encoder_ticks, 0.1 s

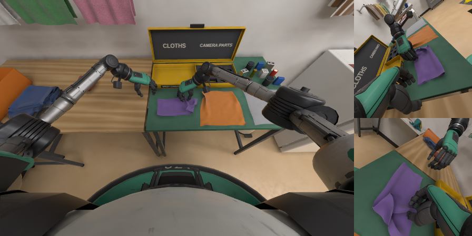R joints 62 21 -76 55 98 -59 -68, 534 -49 18, -1 -3 -100, 3 100 -3, 11, tips 15 33 125, 21 60 125, 4 58 125, -13 56 122, -28 61 110. L joints 44 38 -44 79 82 -68 -55, 524 160 80, 1 -1 -100, -27 96 -2, 48, tips 15 -16 124, 21 -78 125, 4 -79 125, -13 -79 122, -28 -81 109. Torso joints 327. Base. Head 0 57. Camera 90 0 567, 50 0 -87, 0 -100 0
2750,2287,1188,2673,3167,1380,1274,11,15,33,125,21,60,125,4,58,125,-13,56,122,-28,61,110,2548,2478,1547,2945,2983,1275,1422,48,15,-16,124,21,-78,125,4,-79,125,-13,-79,122,-28,-81,109,327,0,0,2048,2047,2699

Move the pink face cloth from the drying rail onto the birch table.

2752,2284,1185,2675,3161,1381,1281,3,15,38,124,21,55,125,4,54,126,-13,50,122,-28,55,110,2548,2478,1547,2945,2983,1275,1422,48,15,-15,125,21,-78,125,4,-79,125,-13,-79,122,-28,-81,109,327,0,0,2048,2049,2698
